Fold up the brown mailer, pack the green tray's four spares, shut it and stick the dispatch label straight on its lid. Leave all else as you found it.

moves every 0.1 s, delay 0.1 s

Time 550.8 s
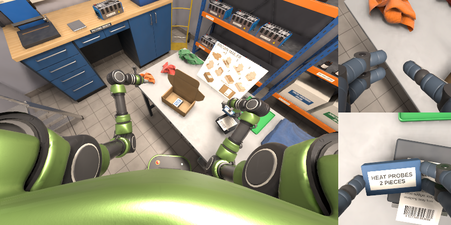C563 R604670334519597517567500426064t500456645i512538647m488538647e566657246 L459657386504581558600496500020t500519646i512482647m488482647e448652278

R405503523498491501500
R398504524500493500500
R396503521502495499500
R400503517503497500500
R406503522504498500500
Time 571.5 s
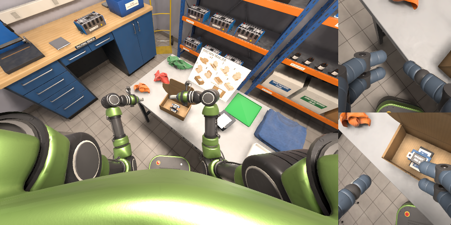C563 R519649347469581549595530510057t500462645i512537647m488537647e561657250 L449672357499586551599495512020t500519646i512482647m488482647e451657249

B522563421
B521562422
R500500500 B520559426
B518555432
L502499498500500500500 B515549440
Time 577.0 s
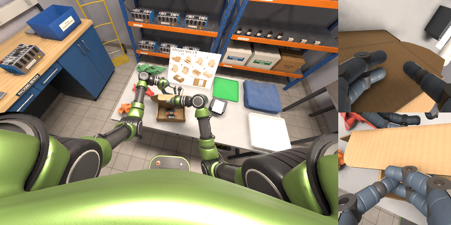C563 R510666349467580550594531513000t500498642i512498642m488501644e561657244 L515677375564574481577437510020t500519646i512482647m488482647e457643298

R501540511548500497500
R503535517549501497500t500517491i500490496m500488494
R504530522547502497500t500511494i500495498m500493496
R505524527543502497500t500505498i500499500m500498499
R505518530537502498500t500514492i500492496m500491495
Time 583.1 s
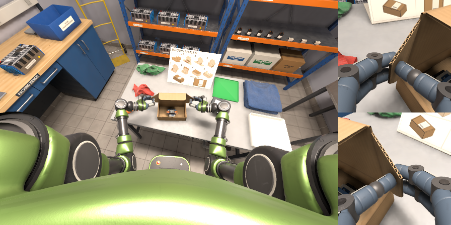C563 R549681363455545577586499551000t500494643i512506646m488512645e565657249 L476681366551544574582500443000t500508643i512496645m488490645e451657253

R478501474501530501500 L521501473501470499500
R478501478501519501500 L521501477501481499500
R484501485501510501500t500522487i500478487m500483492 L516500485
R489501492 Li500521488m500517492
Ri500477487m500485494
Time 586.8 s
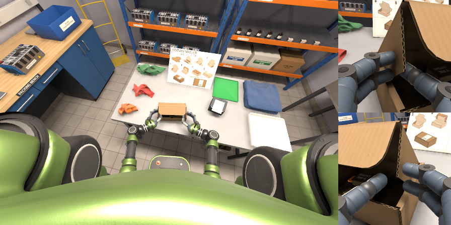C563 R539691338457509590590502543019t500482645i512518646m488517646e556654219 L486695348542507590591500458001t500510644i512493646m488493645e454655227

R538470506466479492500
R532468513462490488500
R513459516464499487500
R492450515467505489500
R475452510467507492500
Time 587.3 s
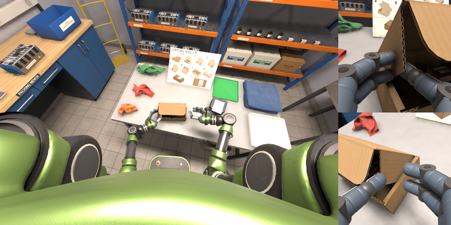C563 R549679341444548567581516556019t500481645i512518646m488518647e559657234 L486695347542507590591500458000t500510644i512493646m488493645e454655227

R465461506465509495500
R462476507458511498500
R460488510452513500500
R456493514447515500500
R452495517446515500500
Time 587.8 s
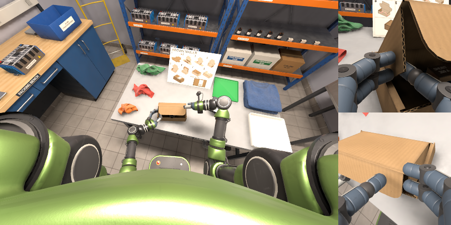C563 R537669345454580539588535531019t500481645i512518646m488518647e563657245 L486695348542507590591500458000t500510644i512493646m488493645e454655227

R450496515452513499500
R452500511461511499500
R460508506475507499500
R471515502
R483516500 Li500508497
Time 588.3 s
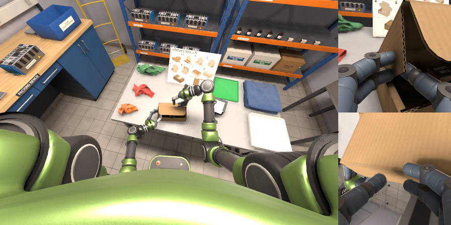C563 R519670349458591497591542496019t500481645i512518646m488518647e562653266 L486695347542507590591500458000t500511644i512493646m488493645e454654226

R492514499
R497509499 L500500499
Rm500501500
R499503500500500500500
Rm500504501
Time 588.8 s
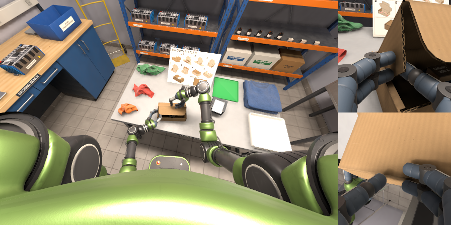C563 R516674349458591495591542494018t500481645i512518646m488515646e560653267 L486695348542507590591500458001t500511644i512493646m488493645e454655227

Ri500500501
Rm500504502
Rm500505502
Lt500496499i500507497
R501501499m500505502 Lt500498500i500503499m500501500
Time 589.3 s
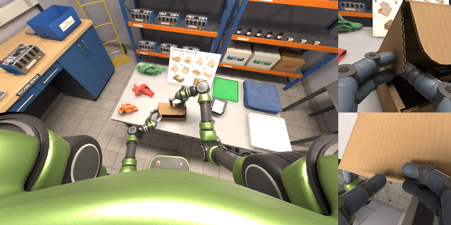C563 R516674349458591495591542494018t500481645i512518647m488516646e560653268 L486696348542507590591500458001t500511644i512493646m488493645e454655227

R502501499 L500499498t500501500i500499500m500499500
R502501499501501501500m500506502 L500499495t500502500i500498500m500498500
L500499492t500503500i500497500m500497500
Rm500507503 L499498485t500504500i500496500m500495500
L498498477t500505500i500492500m500493501
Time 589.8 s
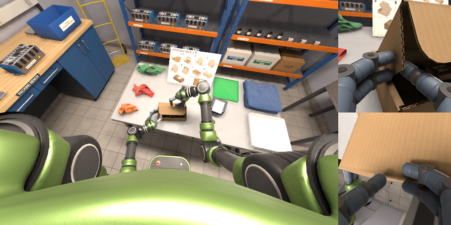C563 R516674349457590495590542493018t500481645i512517647m488516646e561653267 L486695346542507590591500458006t500514645i512491646m488491645e454654226

Ri500502500m500508503 L500495463501500500500i500492500m500493501
L503491451t500503500m500495501
Rm500509503 L515481454495503501500m500497501
L528471467488507502500m500498501
Rm500509503 L539471478477509503500
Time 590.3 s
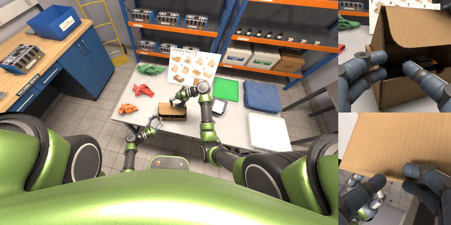C563 R516674349457590496590542493019t500481645i512518646m488516646e561653267 L487692332543510590590499457018t500518645i512482646m488483646e456650214

Rm500509502 L545477484468508503500
Rm500509502 L545482491465504503500
Rm500510502 L543482502467500501500
L544475517471496499500
L547469529475493496500
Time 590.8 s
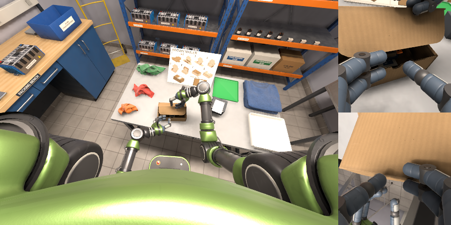C563 R516674349457590496590542493019t500481645i512518646m488517647e561653267 L504685328548544576587485453019t500519645i512482646m488483646e445648210

R501504498501500499500 L539478529485494496500
R501507495503500499500i500500501 L526495520497496496500
R501510491510500499500 L513514508513499497500
R500511487517500500500m500508502 L505523499527500498500
R500512484523500499500 L501528495535500498500
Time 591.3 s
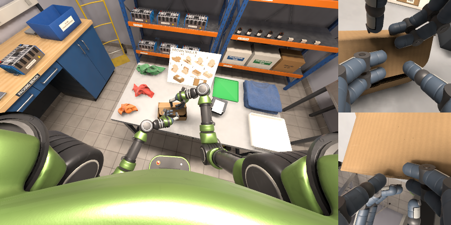C563 R516676347458591500591542495021t500481645i512518647m488521647e560654264 L515681336546549574589477460019t500519645i512482646m488483646e441653222

R500513483526500499500m500505501 L499529495539499498500
R500513484526500499500m500504501 L498528497533499499500
R501514485524499499500m500502501 L497525499525498500500
R501514487521499499500i500501500m500501501 L498519500516499500500
R500514487518499499500m500499500 L499515499
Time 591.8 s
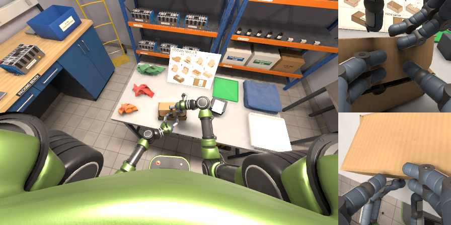C563 R516680343459587528591540508022t500481645i512518647m488523648e562657246 L516691336547514587588493454019t500519645i512482646m488483646e439652222

R500514489515500500500m500498500 L499511498m500498500
R500514489513500500500m500498500 L500509497
R500511492509500500500m500496499 Lm500497501
R500507494i500502500m500496499 L500503498
hold
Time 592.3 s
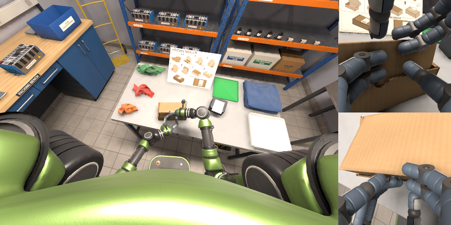C563 R516685340460581543592537515020t500481645i512517647m488520648e563657233 L515695335547509588588495454019t500519645i512482646m488482646e440653224

hold
hold
hold
R503505499492498500500i500502501 L499499491
R506511500484496500500 L496498482
R507516501476496500500 L490495472m500498501
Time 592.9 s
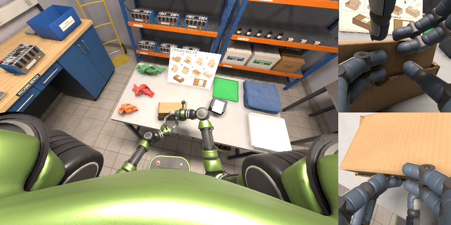C563 R516686339460581543591537516019t500481645i512517646m488518647e563657232 L515695335547509588589495454019t500519645i512482646m488482647e440653224

R505519502471497500500i500504501 L481492468m500501500
R503520503469499500500 L470487471
R501519505469500500500 L462484476
R500516504474500500500i500506502 L460482483
R500512504481500500500 L465483489
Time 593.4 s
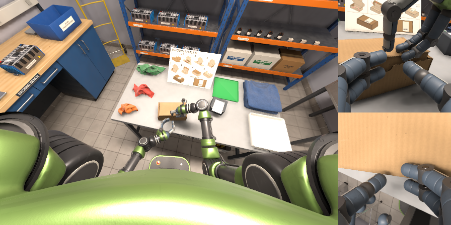C563 R518693339458590511591542505019t500481645i512516646m488518647e562657248 L507692324547509588588495454020t500519645i512482646m488482647e437648212

R500508502i500506502 L476488494
hold
Ri500506502
Ri500507502 L498499499
hold
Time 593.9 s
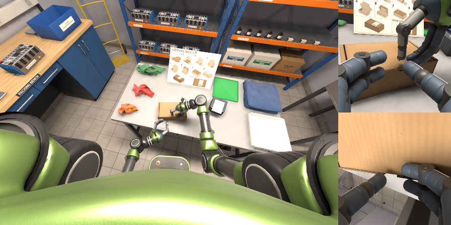C563 R518696340458590496591542498019t500481645i512517646m488518647e561656256 L498688322547509588588495454019t500519645i512482646m488482647e446646204

Ri500507503m500501500
R500501499500500500500
Ri500508503
hold
R500499499t500495500i500510501m500506500 L500495499499500500500
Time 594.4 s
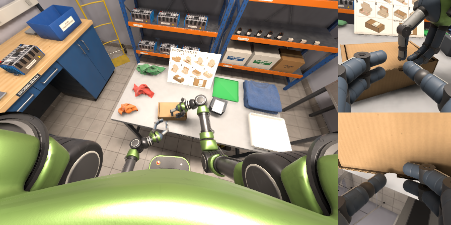C563 R518696340458591495591542498019t500481645i512518647m488517646e561656256 L498688322547509588588495454019t500519645i512482646m488482647e446646204

R500491499i500512501m500508500 L501474500494500498500
R501481499502500499500i500513501m500508500 L502452501487500497500
R503472500510501496500m500504500 L501449500478498496500
R507466499521502492500i500499499m500500501 L499463498471497495500
R516465495533503486500i500494498m500498500 L496493496464494495500
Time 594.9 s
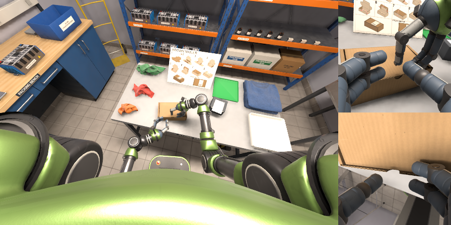C563 R518692340459591497591541498034t500477645i512530648m488525646e561656255 L498678322547518587588488455019t500519645i512482646m488482647e445644200

R525464490542504480500i500493499 L494519496459492496500
R538465487546504474500 L493533501457489496500
R548469486545504469500 L493535509458487495500
R560483489540504464500 L494529521460484494500
R569499493533503459500 L495523533462482493500
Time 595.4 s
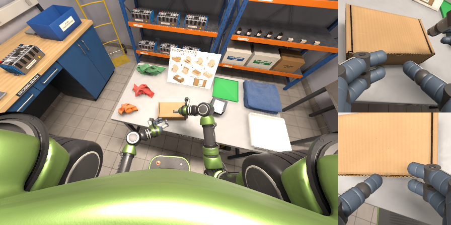C563 R529680339484588545599514508030t500476645i512524647m488523647e563657233 L496683323540557572591465476019t500519645i512482646m488482647e445645203

R578511496527502454500 L498514546464479492500
R583515497523501449500 L501508558467478490500
R584514495519498446500 L505499571469476488500
R581510491515496444500 L509491582471474487500
R573506487511493443500 L514482592472473485500
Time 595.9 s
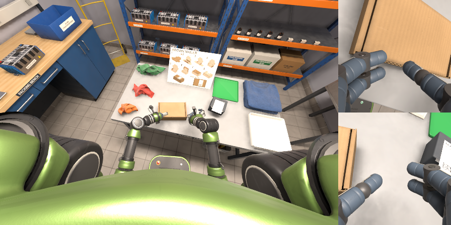C563 R559681337530560574589454501030t500476645i512523647m488523646e564652211 L495690339533582548587454519019t500519645i512482646m488482647e448654224

R565505484507490443500 L516476594475474485500
R554506483503487445500 L513478572482481488500
R544510482500486448500 L508485542
R532517482497486456500
R523524484495488466500 L501497503499498499500
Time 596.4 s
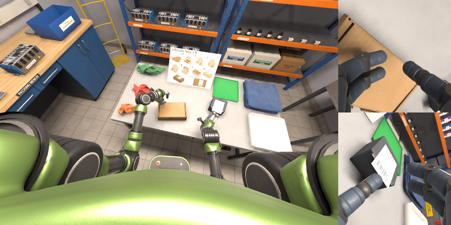C563 R584682332549521585535406503030t500476645i512523647m488523646e561648199 L500684369535588531568453557019t500519645i512482646m488482647e453657257

R517531495495492477500
R516536509497495486500
R518539528499498495500
R520538538500500500500
R516527533
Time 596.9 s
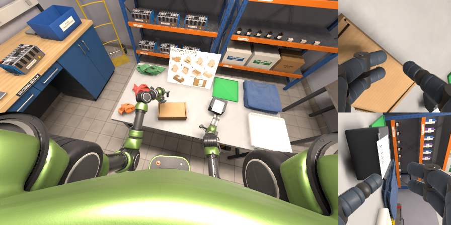C563 R592693332544510589502400509030t500476645i512523647m488523646e557648202 L501683371535588531566453558019t500519645i512482646m488482647e454656260

R510515520500501502500
hold
hold
hold
hold
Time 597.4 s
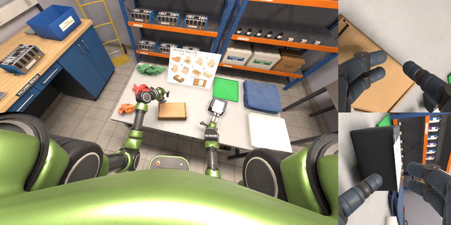C563 R596700340544510589504401509030t500476645i512523647m488523646e556652211 L501683370535588531566453558019t500519645i512482646m488482647e454656259

R505500510t500503500i500495500m500496500
R509500519t500504500i500494500m500495500
R512499523t500504500i500494500
R511499520t500504500i500494499m500495500
R507499513t500504500i500494499m500495500
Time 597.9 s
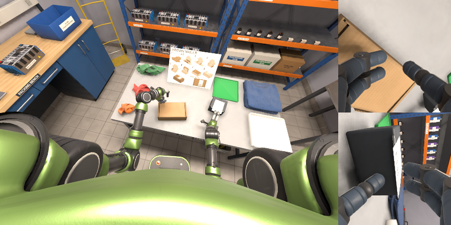C563 R598700345545510589505401509022t500480645i512518647m488519647e557654215 L501683371535588531566453558019t500519645i512482646m488482647e454656259

Rt500504500i500495500m500495500
R501499502t500504500i500496500m500495500
Rt500504500i500496500m500495500
Rt500504500i500495500m500495500
Rt500504500i500495500m500495500
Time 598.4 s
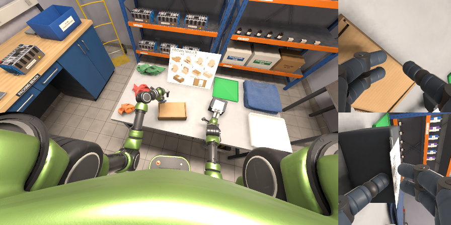C563 R600700348545510589505401509009t500485645i512512646m488512647e557654219 L501683370535588531566453558019t500519645i512482646m488482647e454656259

Rt500504500i500495500m500495500
Rt500504500i500495500m500495500
Rt500504500m500496500
R500499499t500504501i500500499m500499500
R500496499t500502499i500497499m500497499
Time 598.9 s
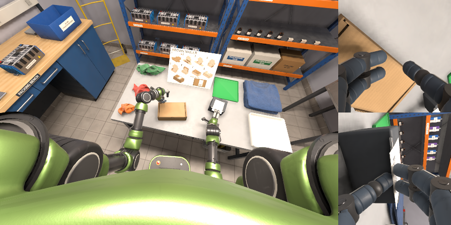C563 R600700348545510589505401509000t500491645i512506647m488506647e557654219 L501683370535588531566453558019t500519645i512482646m488482647e454656259

R500491499t500508496i500492497m500492497
R500481499t500513492i500487494m500488494
R499471499t500514492i500487494m500487494
R498462495t500515492i500487494m500487494
R495457491t500514493
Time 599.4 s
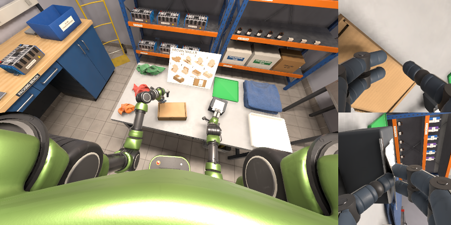C563 R600696348545511589505401509000t500492644i512505646m488505646e557654218 L501683370535588531566453558019t500519645i512482646m488482647e454656259

R493459485
R491465482
R493477484
hold
hold
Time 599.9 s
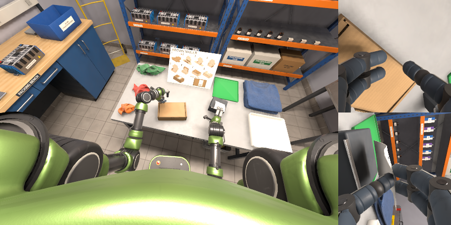C563 R597682344544511589505401510000t500493644i512505646m488504646e556652211 L501683370535588531566453558019t500519645i512482646m488482647e454656259

L500499500
hold
hold
R472500501500496500500
R446500504500492500500
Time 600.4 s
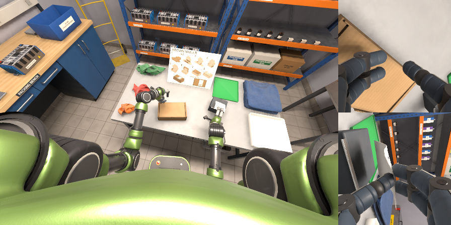C563 R597681343545511589505401509000t500493644i512505646m488504646e556652210 L501683371535588531566453558019t500519645i512482646m488482647e454656259

R424500504500488500500
R417499503501486499500
R417498500502485499500
R418497497502485500500
R420498496502485500500
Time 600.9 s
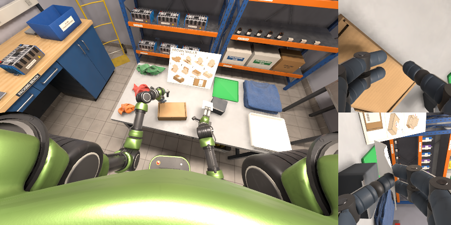C563 R572681345532510594503400509000t500493644i512505646m488504646e566651209 L501683371535588531566453558019t500519645i512482646m488482647e454656259

R420501496502485500500
R419505498502484500500
R417509501502484500500
R414513503501484500500
R416514503500486500500
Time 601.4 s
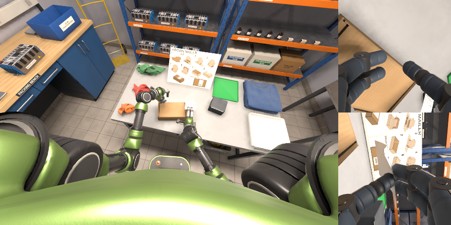C563 R541682345514507599501400507000t500493644i512505646m488504646e576653216 L501683371535588531566453558019t500519645i512482646m488482647e454656259

R437511502500489500500
R462506500
hold
hold
hold
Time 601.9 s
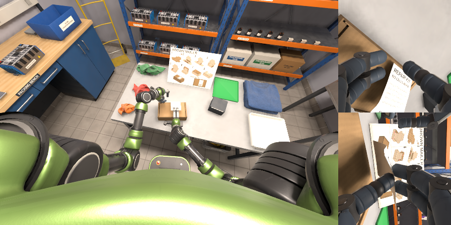C563 R519685345501507600500400507000t500493644i512505646m488504646e574655226 L501683370535588531566453558019t500519645i512482646m488482647e454656259

hold
R500506500 L512500498
R500512500 L524500496500499500500
R500515499498500500500 L539504494
R501514498495500500500 L548509493
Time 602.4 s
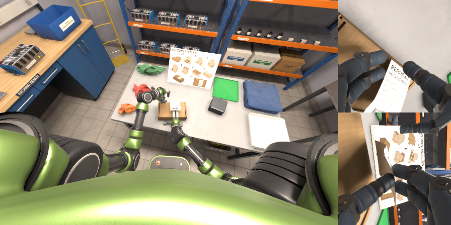C563 R518687346500507600500400507000t500493644i512505646m488504646e574655226 L503683370535588531566453558019t500519645i512482646m488482647e454656259

R501510498490500500500 L549516492
R501507498486500500500 L544522492
R500504499483500500500 L530525494
R499502499482500500500 L517525496
R499500499486500500500 L507522498
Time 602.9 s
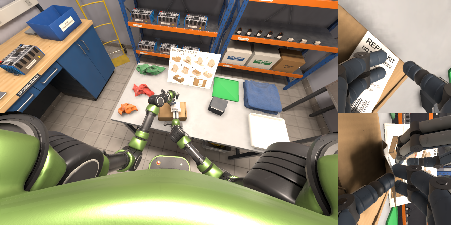C563 R518691345501519598500402519000t500493644i512505646m488504646e572656227 L520689368535588531566453559019t500519645i512482646m488482647e456656260

L502517498
L500512499
L500508498
L500505499
R500500499 L500503499i500499501
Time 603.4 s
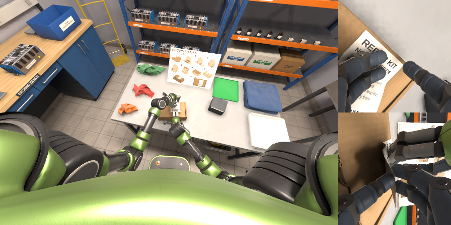C563 R518692345500531595500405531000t500493644i512504646m488504646e570656229 L522696368535588531566453559019t500519645i512483646m488483647e457656260

hold
Lm500498500
Lm500497500
hold
R500499499t500510496i500490496m500490496 Li500496502m500497501
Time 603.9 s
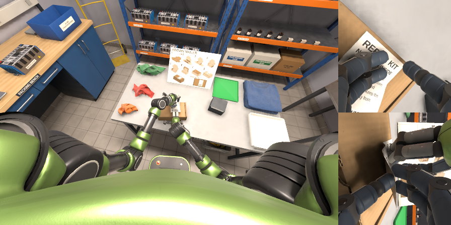C563 R518692346500531595500405531000t500493644i512504646m488504647e570656229 L522696368535588531566453559018t500519645i512484646m488484646e457656261

Rt500503499i500497499m500497499 Lm500497501
R500498499t500499500i500501500m500501500 Lm500496501
Rt500498500i500502500m500502500 Li500495502
R500497500t500497500i500503500m500503500 Lm500496501
R500496500t500496500i500505500m500505500
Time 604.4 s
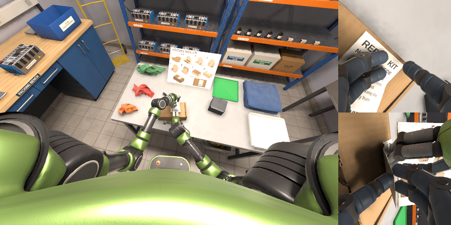C563 R518692345500531595500405531000t500491645i512506647m488506647e570656229 L522696368535588531566453559018t500519645i512484646m488483646e457656261

R500496499t500492500i500509500m500509500 Li500494502
R500497499t500491500
Rt500491501
R500499498 Lm500496502
R500499497t500496501 Li500493502
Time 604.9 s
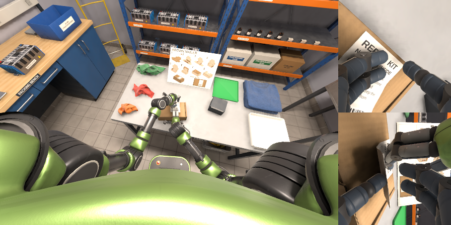C563 R518691345500531595500405531017t500480645i512515647m488515647e570656229 L522696368535588532566453559019t500519645i512483646m488482646e457656261

R500499496
R500499495t500499500
R500500495t500501500
R500500494t500503500 Li500493503
R500499494t500504499 Li500492503
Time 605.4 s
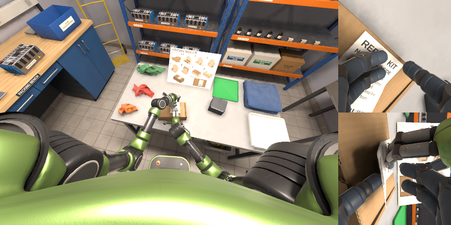C563 R518691344500531595500405531021t500477646i512515647m488515647e571656229 L522696368535588531566453559019t500519645i512483646m488482646e457656261

R500499493t500505499
R500499492t500506498
R500499491t500506498
R499499491t500506498 Li500493502
R499499491t500506498
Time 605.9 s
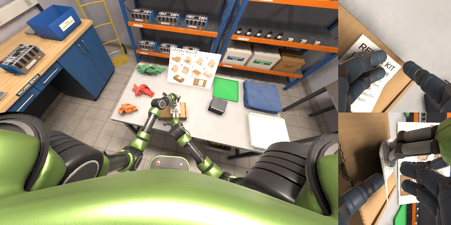C563 R518691342501531595500405531019t500479646i512515647m488515647e572656228 L522696368535588531566453559020t500519645i512482647m488482647e457656260

R499499490t500506498 Lm500497501
R500499489
R500499488t500505498
R500498488 Li500493501
R500498490
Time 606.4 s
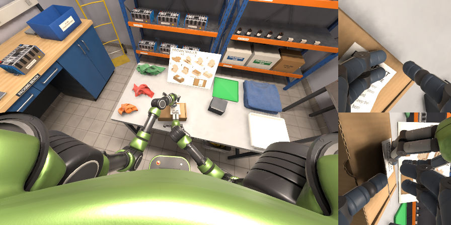C563 R518691339501531595500405531014t500484645i512515647m488515647e574655227 L522696368535588531566453559020t500519645i512482647m488482647e457656261

hold
R500500497t500501500
Li500494502
Rt500499500
hold
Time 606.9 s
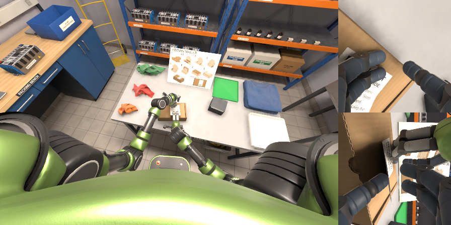C563 R518691338500531595500405531014t500484645i512515647m488515647e575655226 L522696368535588531566453559020t500519645i512481646m488482647e457656261

Lm500496501
R500499501t500499500
R500500502 Li500495502
R500500504
R500501505t500499501 Lm500496501
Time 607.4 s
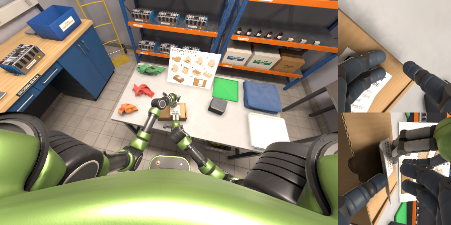C563 R518691338500531595500405531015t500483645i512515647m488515647e575655226 L522696368535588531566453559020t500519645i512481646m488482647e457656261

R500502506
R500502506
Li500495503
hold
hold
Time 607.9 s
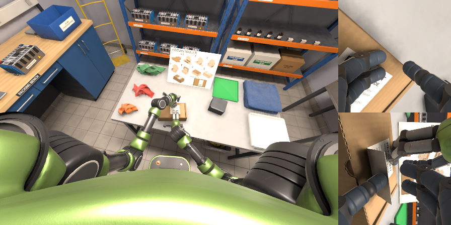C563 R518691340500531595500405531016t500482646i512515647m488515647e574655227 L522696368535588531566453559020t500519645i512482647m488482647e457656261

Lm500496501
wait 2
R500499502492500500500
R500499504482500500500 Lm500497501
R500499506473500500500
R500500507468500500500
